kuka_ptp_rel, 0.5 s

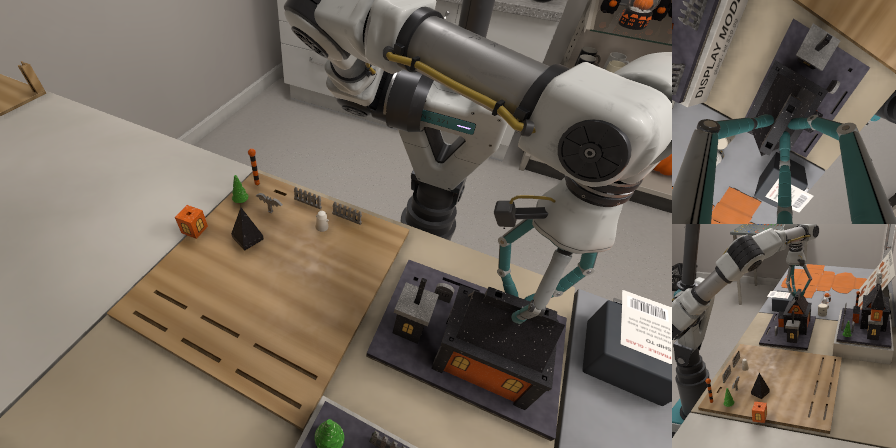R joints 149 -6 -108 70 -43 87 67, 483 215 186, 4 0 -100, -100 -1 -4, 19, tips 0 -23 199, 11 7 198, -9 7 198. Torso joints 168. Base. Camera 857 118 651, -61 -30 -74, -46 89 1

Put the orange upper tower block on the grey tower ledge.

GRIP(32.5)
SET_thumb({thumb_x 0.0, thumb_y 2.4, thumb_z 0.0})
SET_index({index_x 4.4, index_y 2.8, index_z 1.0})
SET_middle({middle_x -4.5, middle_y 2.2, middle_z 0.5})
